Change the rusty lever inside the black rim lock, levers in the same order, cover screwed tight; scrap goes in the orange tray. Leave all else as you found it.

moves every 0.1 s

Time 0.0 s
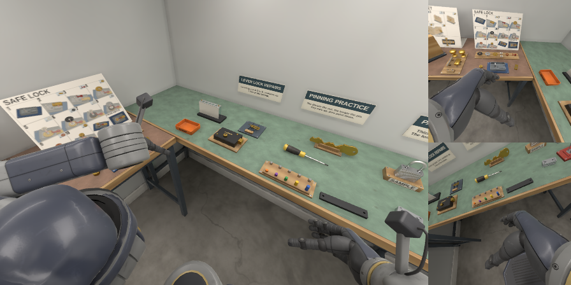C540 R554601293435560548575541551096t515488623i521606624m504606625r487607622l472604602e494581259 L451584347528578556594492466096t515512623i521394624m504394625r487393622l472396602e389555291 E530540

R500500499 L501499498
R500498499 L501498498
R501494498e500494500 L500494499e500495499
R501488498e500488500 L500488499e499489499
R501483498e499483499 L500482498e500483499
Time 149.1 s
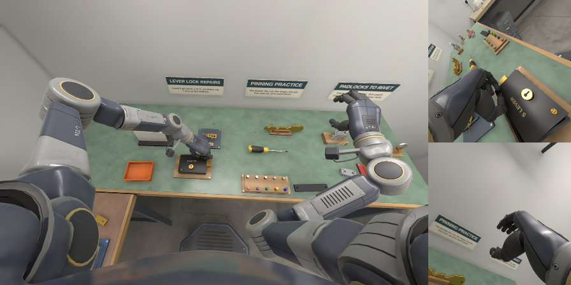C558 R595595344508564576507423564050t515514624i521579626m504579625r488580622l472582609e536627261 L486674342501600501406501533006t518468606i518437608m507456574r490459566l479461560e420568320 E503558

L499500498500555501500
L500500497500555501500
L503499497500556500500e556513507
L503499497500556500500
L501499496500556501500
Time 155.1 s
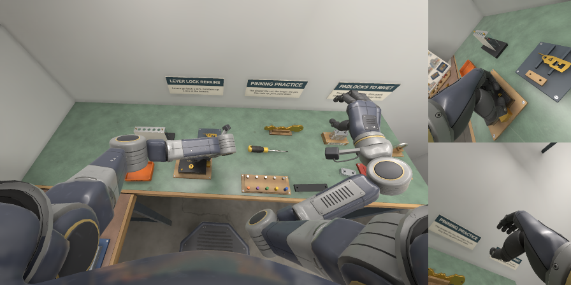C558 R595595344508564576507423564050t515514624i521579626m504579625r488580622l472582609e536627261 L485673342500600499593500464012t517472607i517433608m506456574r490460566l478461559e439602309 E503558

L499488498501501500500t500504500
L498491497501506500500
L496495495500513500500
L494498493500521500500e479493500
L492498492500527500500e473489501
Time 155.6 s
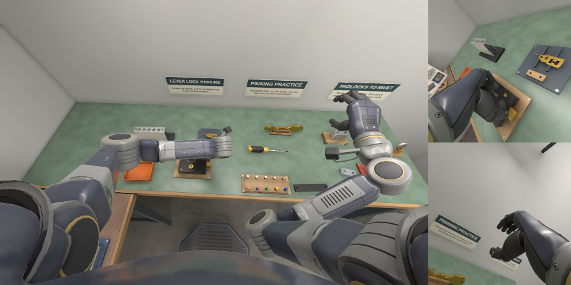C558 R595595344508564576507423564050t515514624i521579626m504579625r488580622l472582609e536627261 L483669340500600500585500447018t517476607i517430608m506456574r490460566l478461559e433600310 E503558

L491497491500531500500e469486501
L491497491500532499500e467482500
L491498490500533500500e467478500
L491498489500534500500e469475500
L491497489500534500500e470471500
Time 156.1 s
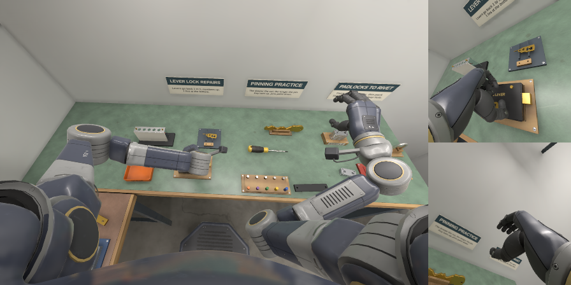C558 R595595344508564576507423564050t515514624i521579626m504579625r488580622l472582609e536627261 L479668336500600500539500408018t517476607i517430608m506456574r490460566l478461559e416589310 E503558

L491497490500533500500e472469500
L492497491500532500500e475468499
L492498491500531500500e478469497
L493498491500526500500e478481490
L495498492500520499500e480489488
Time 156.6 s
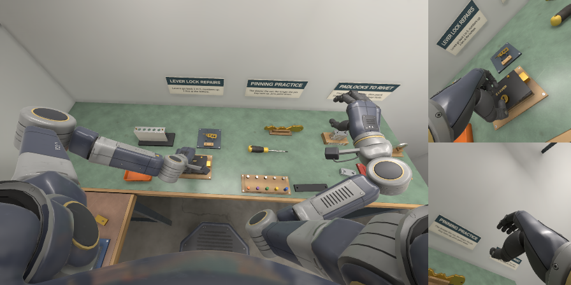C558 R595595344508564576507423564050t515514624i521579626m504579625r488580622l472582609e536627261 L474667331500600500481500402018t517476607i517430608m506456574r490460566l478461559e403575308 E503558

L498498495500512499500e487495491
L499499498500506500500e493499494
hold
hold
hold
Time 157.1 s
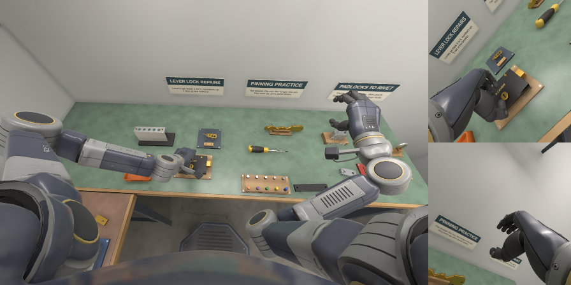C558 R595595344508564576507423564050t515514624i521579626m504579625r488580622l472582609e536627261 L473667330500600500470500405018t517476607i517430608m506456574r490460566l478461559e399573305 E503558

hold
hold
hold
L500499498
L500499497
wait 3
L500500499
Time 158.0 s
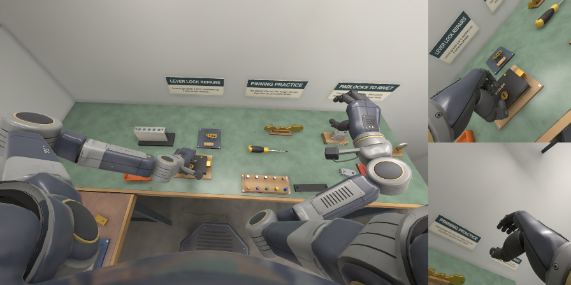C558 R595595344508564576507423564050t515514624i521579626m504579625r488580622l472582609e537627261 L473667329500600500470500405018t517476607i517430608m506456574r490460566l478461559e399574304 E503558

L500503499
L500505499
L500508499
L500510499
L500511499
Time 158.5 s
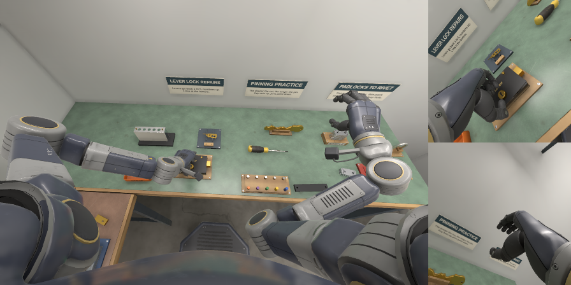C558 R595595344508564576507423564050t515514624i521579626m504579625r488580622l472582609e537627261 L473671329500600500470500405018t517476607i517430608m506456574r490460566l478461559e399576304 E503558

L499510499
L500508499
L500506500
L501504499
hold
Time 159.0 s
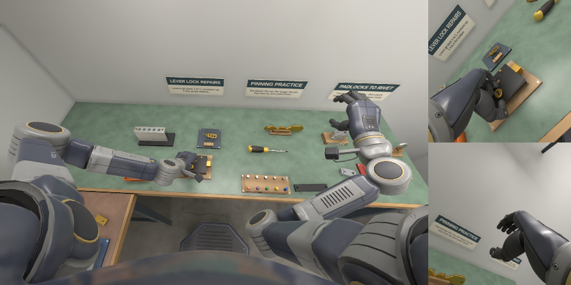C558 R595595344508564576507423564050t515514624i521579626m504579625r488580622l472582609e537627261 L473675330500600500470500405018t517476607i517430607m506456574r490460566l478461559e400580303 E503558

hold
Lt500496500i500504501
Lt500495500i501510501
Li501505500
Li501505500
Li500499500
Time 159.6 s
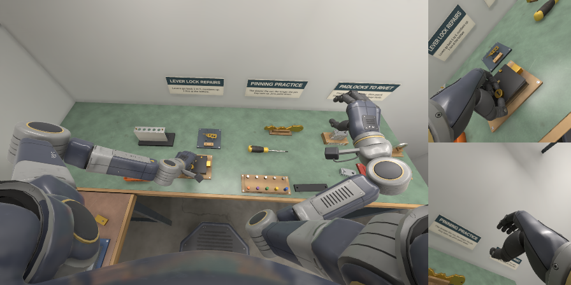C558 R595595344508564576507423564050t515514624i521579626m504579625r488580622l472582609e536627261 L473675330500600500470500405010t517472607i518436608m506456574r490460566l478461559e399580303 E503558

Lt501498500
Lt501497500
Li500501500
Lt500497498i500504498m500500499r500500499l501500499
Lt500494497i501508497m500500497r500500497l501500497
Lt501492496i502510496
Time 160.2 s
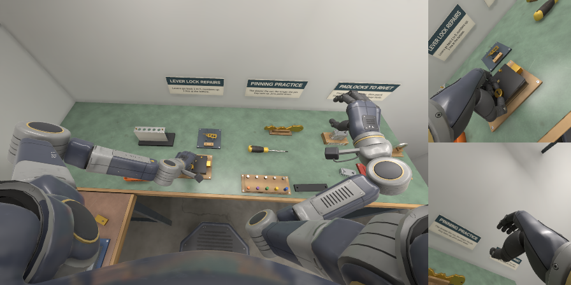C558 R595595344508564576507423564050t515514624i521579626m504579625r488580622l472582609e536627261 L473675330500600500470500405008t517469606i518436607m506456573r490460565l479461558e400580303 E503558

Lm500500497r500500497l501500497
Lt501491496i502510496m500500497r500500497
Lm500500497l500500498
Lm500500497r500500497l500500498
Lm500500497l500500498
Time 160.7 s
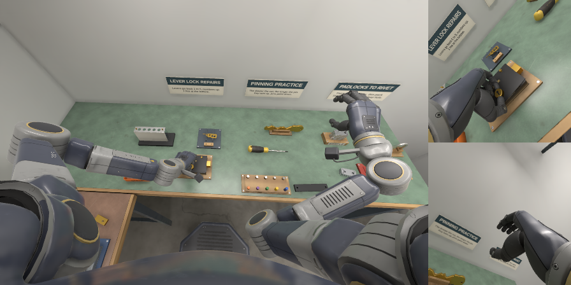C558 R595595344508564576507423564050t515514624i521579626m504579625r488580622l472582609e537627261 L473675330500600500470500405007t518469606i518436607m506456568r490460560l479460554e400580303 E503558

Lm500500497r500499497l500499498
L500499499
L500497499m500500497l500499498
L500495499m500499498r500499499
L500494499
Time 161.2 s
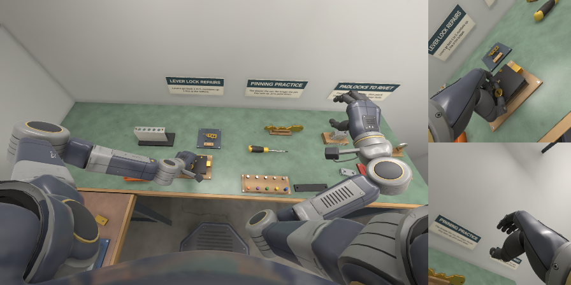C558 R595595344508564576507423564050t515514624i521579626m504579625r488580622l472582609e536627261 L473674329500600500470500405007t518469606i518436608m506456564r490459557l478459551e399579303 E503558

L500494499
Lm500499499r499499499l500499500
L500497498
hold
L500498499
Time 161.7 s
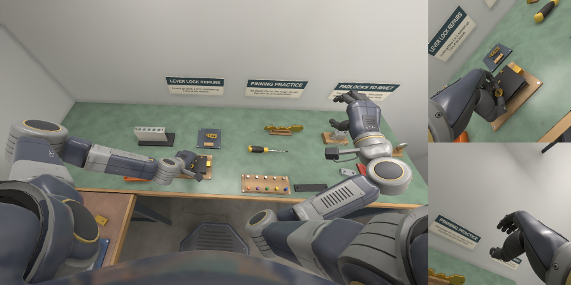C558 R595595344508564576507423564050t515514624i521579626m504579625r488580622l472582609e536627261 L473673329500600500470500405008t518468606i518436608m506455563r490458556l478458551e399578303 E503558

hold
hold
L500497499
hold
L500496498
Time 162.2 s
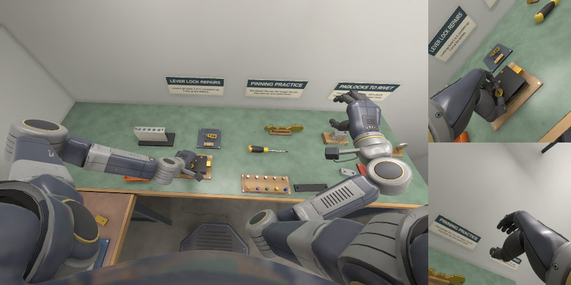C558 R595595344508564576507423564050t515514624i521579626m504579625r488580622l472582609e537627261 L473672329500600500470500405008t518468606i518436608m506455563r490458556l478458551e399578303 E503558

L500496498
Lt500492497i501511494r500499499
hold
hold
hold
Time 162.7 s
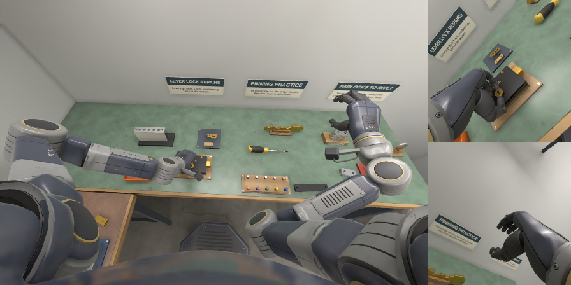C558 R595595344508564576507423564050t515514624i521579626m504579625r488580622l472582609e536627261 L473672329500600500470500405008t517468606i517436608m506455563r490457556l478458551e399578303 E503558

hold
L499500499
L499502498
L500503498e502502501
L500503498e502501502
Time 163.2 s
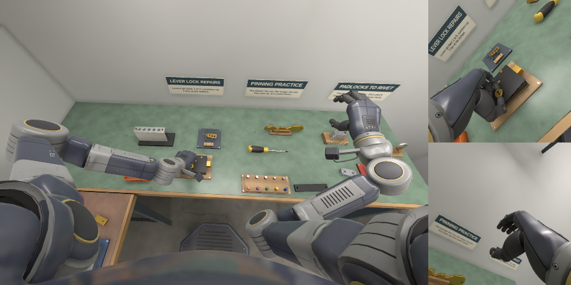C558 R595595344508564576507423564050t515514624i521579626m504579625r488580622l472582609e537627261 L473673329500600500470500405008t517468606i518437608m506455563r490457556l478458551e399578303 E503558

L500503498
L500503498
hold
L500500499t500494498i501508496
Lt500498499i500503499
Lt500501500i500499500
Lt500502500i500498500
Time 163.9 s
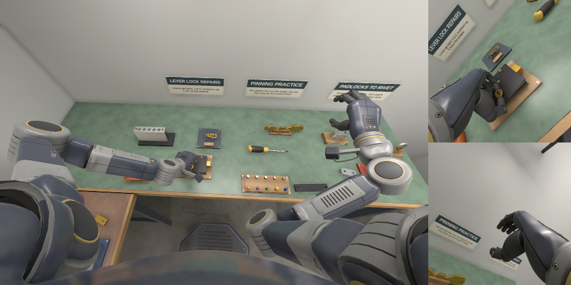C558 R595594344508564576507423564050t515514624i521579626m504579625r488580622l472582609e537627261 L473674329500600500470500405009t517469607i518436608m506455563r490457556l478458551e400579303 E503558

Lt500503500i500497500
Lt500504500i500496500
Lt499506501i499495500m500501505r500502504l501502503
Lt499504500m500502507r500501504l500501503
Lm500502507r500502507l500502506
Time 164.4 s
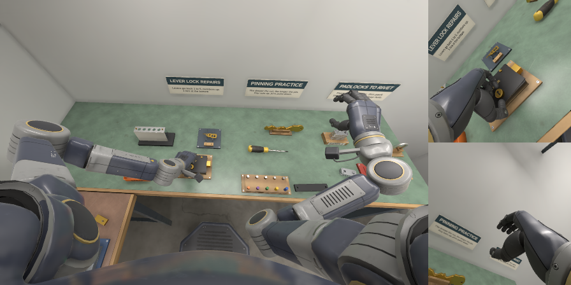C558 R595594344508564576507423564050t515514624i521579626m504579625r488580622l472582609e537627262 L473674329500600500470500405018t517476607i517430608m506456567r490459559l478460553e400579303 E503558

Lm500500506r500501505l500501503
Lm500500505r500500504l500500503
Lr500500502l501500502
Lr500500502
hold
Lr500500501l500500501
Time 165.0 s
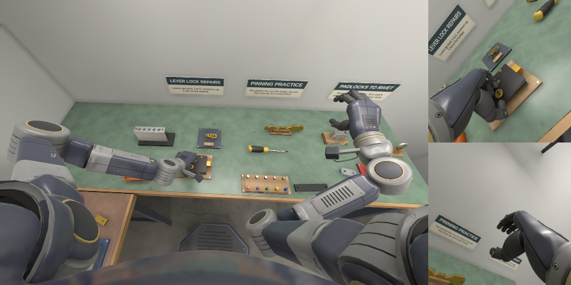C558 R595594344508564576507423564050t515514624i521579626m504579625r488580622l472582609e537627262 L473674329500600500470500405019t516476607i517429608m506457574r490460565l479461559e400579303 E503558

hold
L501497499
L501493499
L500488499500499500500
L500486499500497500500t501496500i501504500
L502490502500490500500t501495500i501505500
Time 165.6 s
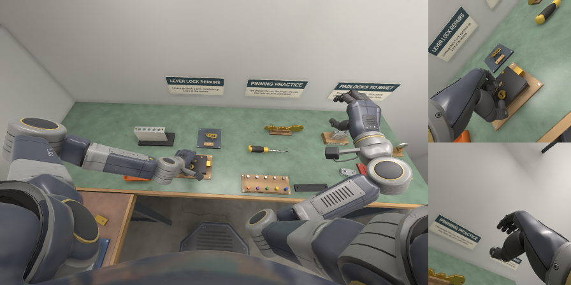C558 R595594344508564576507423564050t515514624i521579626m504579625r488580622l472582609e537627262 L473670329500600500472500404017t517476607i517430608m506457574r490460566l478461559e399577303 E503558

L505496505500481500500i501505500e510516502
L509499508500469500500i500505500e522531503
L511499511500459500500t500499500i500504500e531542501
L512499512500453500500t500498500e540547499
L512500512500451501500t500497500e548544499
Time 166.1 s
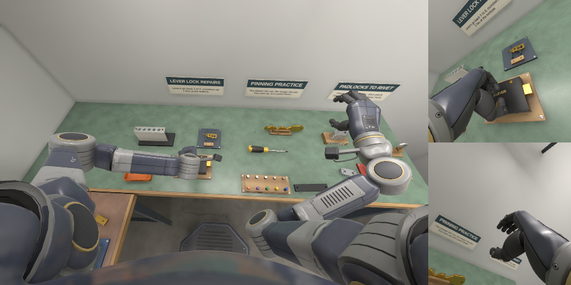C558 R595595344508564576507423564050t515514624i521579626m504579625r488580622l472582609e537627261 L478669335501600500533500406009t517471607i518437608m506457574r490460566l478461559e412594304 E503558

L512500511500451501500t500500499i500502499e553536500
L512500511500453500500t501497498i501505498m500500498r500500498l501500499e552525502
L510500509500460500500t500500499i500501499m500499500r500500501l501500500e544514503
L507501507500469501500t500497499i500502499m500500499r500500499l500500499e534507504
L504504504500481500500t500500501i500497501m500500501r500500501l500500501e521503502
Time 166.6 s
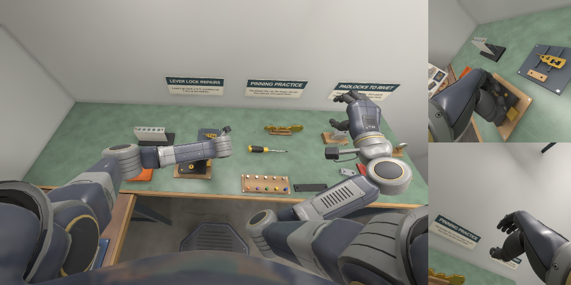C558 R595595344508564576507423564050t515514624i521579626m504579625r488580622l472582609e536627261 L483669341500600500590500457005t518468605i518440607m506456573r490460566l479461559e436606305 E503558

L502506501500491500500m500500501
L500505500t500501501
L500504500
hold
hold
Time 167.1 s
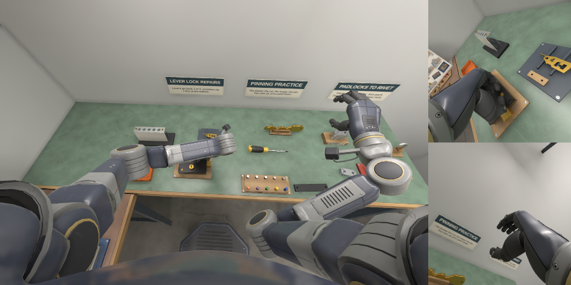C558 R595595344508564576507423564050t515514624i521579626m504579625r488580622l472582609e536627261 L484672341500600499594500465006t518468606i518438608m506456574r490460566l479461560e439607305 E503558

hold
hold
hold
L498499499
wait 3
L500502499
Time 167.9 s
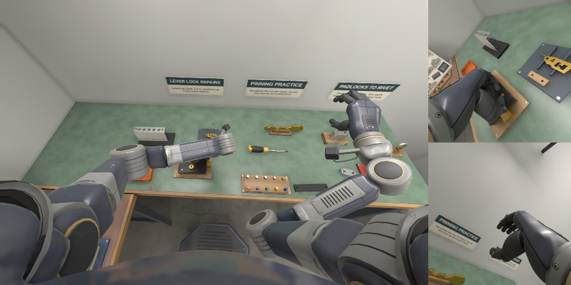C558 R595595344508564576507423564050t515514624i521579626m504579625r488580622l472582609e536627261 L484672341500600500594500465006t518468606i518438608m506456574r490460566l479461560e439607304 E503558

L500505499
L500506499
L500505499501500500500
hold
L499501499
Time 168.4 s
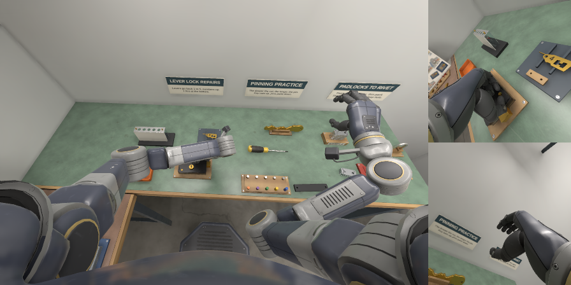C558 R595595344508564576507423564050t515514624i521579626m504579625r488580622l472582609e536627261 L484674341500600500594500465006t518468606i518438608m506456574r490460566l479461560e439608304 E503558

hold
Lt500495500i500505500
hold
Li500505500
Lt500503500i501505500
Li501505500
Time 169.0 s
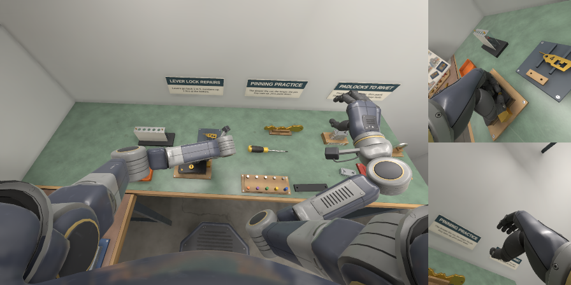C558 R595595344508564576507423564050t515514624i521579626m504579625r488580622l472582609e536627261 L484674341500600500594500465000t518465607i519443608m506456574r490460566l479461560e439608304 E503558

Lt500501499i500501499
Lt500495498i500503498m500500498r500500498l500500498
Lt501492496i501506496m500500497r500500497
Lt501492496m500500497r500500497l501500497
Lt501492497i502508496m500500497r500500497
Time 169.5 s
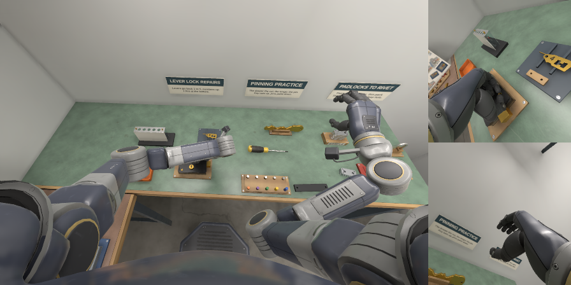C558 R595595344508564576507423564050t515514624i521579626m504579625r488580622l472582609e536627261 L484675341500600500594500465000t518464605i519445607m507456571r490460563l479461557e439608304 E503558

Lm500500497r500500497l501499498
Li501509496m500500497r500500497l500500498
Lm500500497r500500497l500500498
Lt501493497i500507496m500500497l500500498
Li502508495m500500497r500499497l500499498
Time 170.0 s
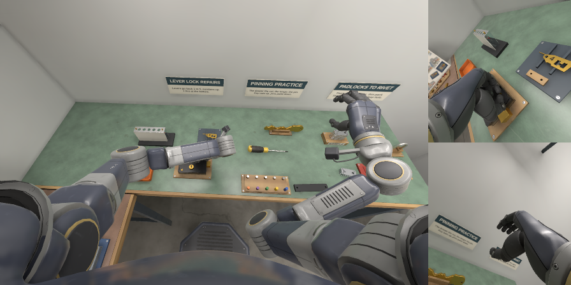C558 R595595344508564576507423564050t515514624i521579626m504579625r488580622l472582609e536627261 L484674341500600500594500465000t517464606i519445608m507456567r490460559l479460554e439608304 E503558

L500500499500512500500t501492496m500500497l500499498
L499500500500535500500l500499498e473493501
L499500501500551500500m500499498r500499499e459485503
L499499500500555500500e454477504
L499499500500555500500e455469506
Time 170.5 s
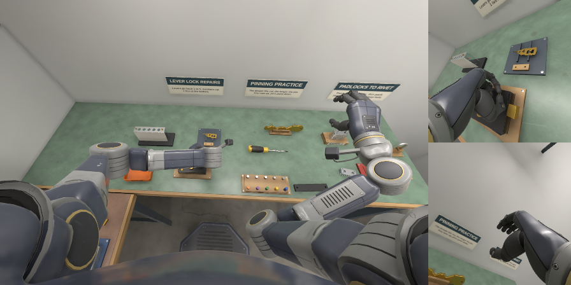C558 R595595344508564576507423564050t515514624i521579626m504579625r488580622l472582609e536627261 L484674342500600500552500415000t517463605i520446608m507455563r490458557l478459551e424602305 E503558

L499500500500556500500r499499499e458462507
L500500500501556500500e464456509
L500500500500555500500
L500500500500555500500e486448515
L500500500500556500500
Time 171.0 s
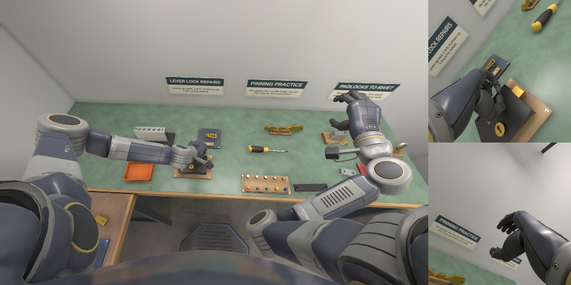C558 R595595344508564576507423564050t515514624i521579626m504579625r488580622l472582609e537627261 L484675342500600500452500412000t517463605i520445607m507455563r490458556l478459551e408578310 E503558

L500500500500556500500
L501500500500555499500t502494497r500499500l500499500
L501499500500555499500e531477519
L502499501501556499500e528496513
L503499500500556500500e520516506
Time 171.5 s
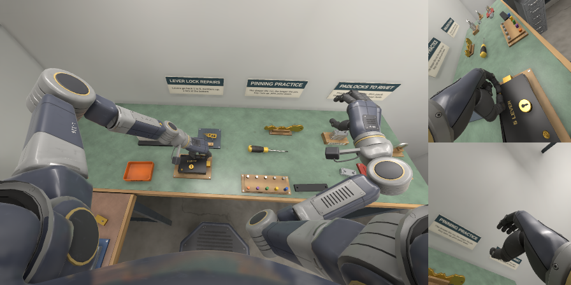C558 R595594344508564576507423564050t515514624i521579626m504579625r488580622l472582609e536627261 L485674342501600501400501498000t517463605i520445607m507455563r490457556l478458551e420561320 E503558

L503499500500556500500e518531502
L502499499500556500500e523538500
Re498498504 L501500499500555501500e537532503
L500500499500555501500
L501500498500556500500
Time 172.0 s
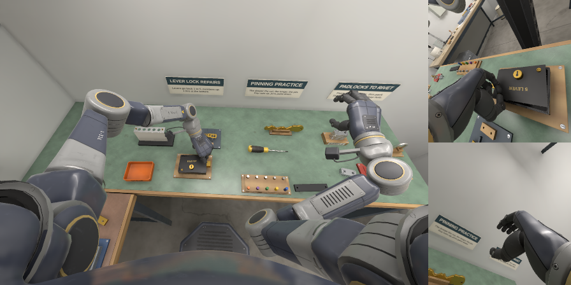C558 R595594344508564576507423564050t515514624i521579626m504579625r488580622l472582609e536626262 L485674342500600500449500586000t517463605i520446608m507455563r490457556l478458551e436576322 E503558

L501500498500556500500t503493497e554511500
L501500498500555500500
L500500497500555500500t501497499i500504497
L500500497500556500500t499500500i500501500e526499496
Lt499501500i500498500
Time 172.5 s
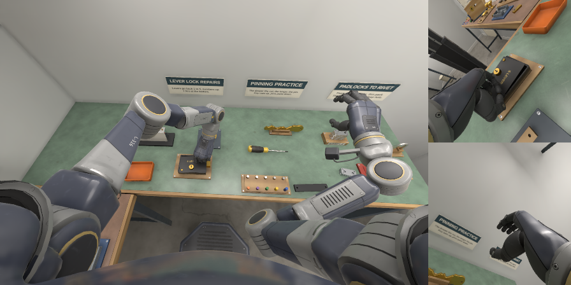C558 R595595344508564576507423564050t515514624i521579626m504579625r488580622l472582609e536626261 L484674342500600500550500587000t518464605i520446608m507455563r490457556l478458551e458577322 E503558

L501500498500489500500t499503501i500497500
L501500499500459499500t500504500i500496499
L500500500500449499500t500504501i500496500
L499500501500448500500t500502499i500495500m500500501r500500501l500500501
L499499500500448500500t501500500i499496501m500501504r500502503l501502502
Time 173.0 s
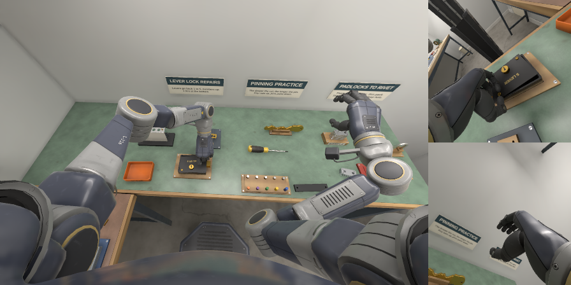C558 R595595344508564576507423564050t515514624i521579626m504579625r488580622l472582609e536626261 L485675342500600500491500600005t517468606i520440607m507455563r490457556l478458551e446581322 E503558

L500499499500449499500t500499500l501502502
L500499499501449499500i499498501r500500502l500501502
L499499500500449500500r500500501l500500501
L499500500500449500500
L499500500500448500500m500500501
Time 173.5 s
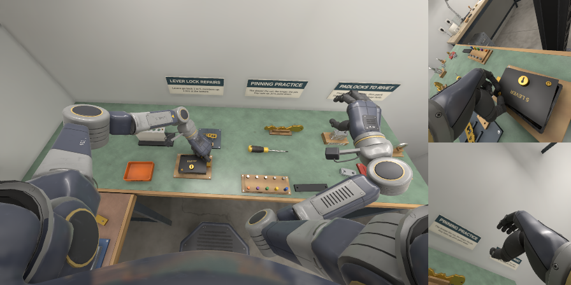C558 R595594344508564576507423564050t515514624i521579626m504579625r488580622l472582609e536626262 L485674342500600500413500549005t517467606i519438607m507456567r490459560l478459554e418580315 E503558

L499500500500448500500r500500501l500500501
L499500499501451499500m500500501e478479494
L500500499501454499500
L501500500500459500500
L501499501500470500500i499500501l501500500
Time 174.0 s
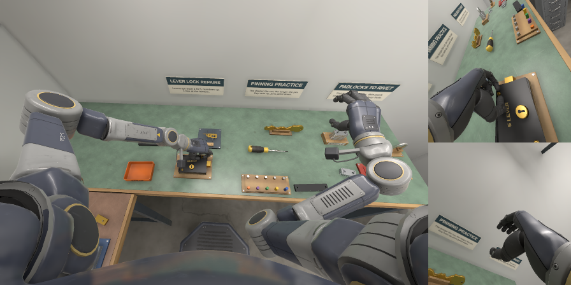C558 R595594344508564576507423564050t515514624i521579626m504579625r488580622l472582609e537627262 L485675342500600499407500463005t517467606i519438607m507456568r490459561l478459555e412566316 E503558

L501499502501479499500e520481513
L500499500501484500500e509494505
L498500499501485501500m500500501r500500501l500500501
L499500499500485500500e507501503
L500500499500485500500m500500501
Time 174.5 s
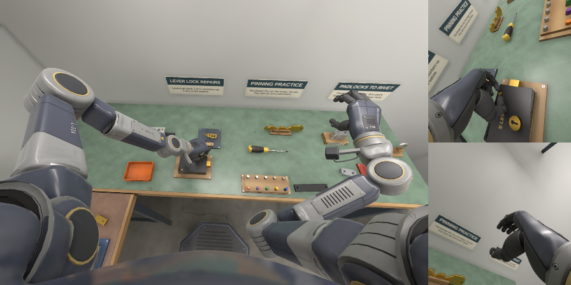C558 R595594344508564576507423564050t515514624i521579626m504579625r488580622l472582609e537627261 L484674343500600500424500435005t517467606i518438608m507456568r490459561l478460556e418560320 E503558

L501499499500478500500t500496501i500505500m500500506r500501505l501501504e502508500
L501499500500463500500e492526493
L499500498500463500500i500505500e489535489
L498501497500479501500t501502500i501505500
Li500501500
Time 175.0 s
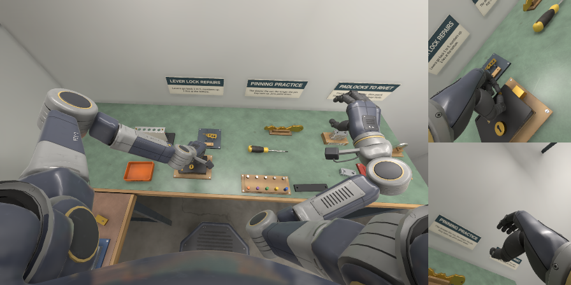C558 R595595344508564576507423564050t515514624i521579626m504579625r488580622l472582609e537627261 L484674342500600500465500406000t517464607i519443608m507456574r490460566l479461559e416571317 E503558

Lt501499498i501503498m500500499r500500499l500500499
Lt501494497i501506496m500500497r500500497l500500497
L499500498t501491496i502508495
L499499498500504499500m500500497r500500497l501500497e494501497
L500500498500522500500t500493497i501509495m500500497r500500497e483501491
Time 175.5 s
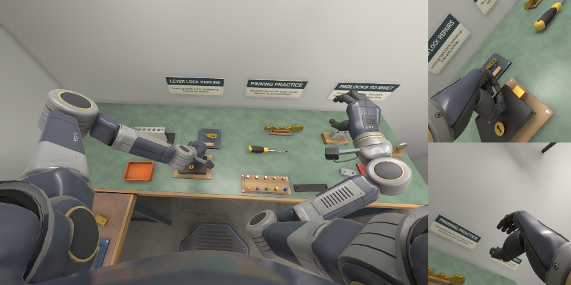C558 R595595344508564576507423564050t515514624i521579626m504579625r488580622l472582609e537627261 L484674342500600500463500407000t518463605i520444608m507456571r490460563l479461556e415571317 E503558

L502500499500541500500m500500497l501499498
L501499500500550500500m500500497r500500497l500499498
L501500500501552500500t501493497i502510495m500500497l500500498
L502500499500552500500m500500497r500499497l500500498
L502500498500552500500e518498509
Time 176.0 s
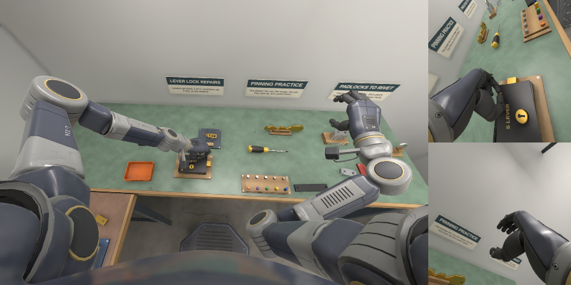C558 R595594344508564576507423564050t515514624i521579626m504579625r488580622l472582609e537627261 L485674343500600500405500468000t518463605i519445608m507456566r490460559l479460553e415562318 E503558

L502500498500552500500m500500497r500499498l500499498e513513504
L501500498500552500500e514526502
L500500498500552501500t500494497i501507495m500499498r500499499l500499499e519531501
L500500497501551501500t500497499i501504497m500499501l500500501
L499501497500551501500t500498499m500500503r500500502l500500502
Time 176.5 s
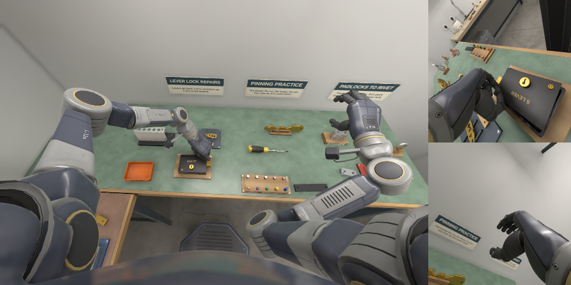C558 R595594344508564576507423564050t515514624i521579626m504579625r488580622l472582609e537627261 L485674342500600501421500561000t518463605i519445609m507455563r490458557l478459551e426573321 E503558

L500500498500552500500e550514507
L499500497500551500500m500501503r500500503l501501502
L498500497501551500500m500500503l501501502
L498500498501552500500e544507498
Re498498504 L498500498500551501500
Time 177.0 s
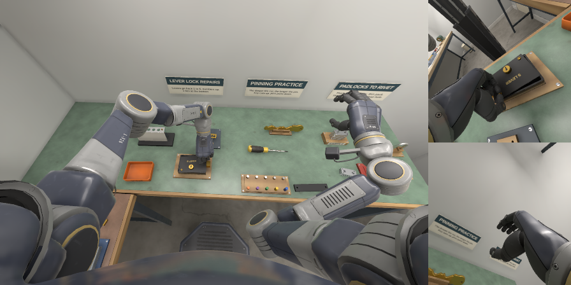C558 R595594344508564576507423564050t515514624i521579626m504579625r488580622l472582609e536627261 L485674342501600500506500600000t518463605i519445608m507456568r490458560l479460555e450578323 E503558

L498500498500551501500t500498500r500501501
L498500499501544500500e516499498
L499500500501506499500t500497499i501506496m500500499r499500500
L499501500500466499500
L499501501500447500500
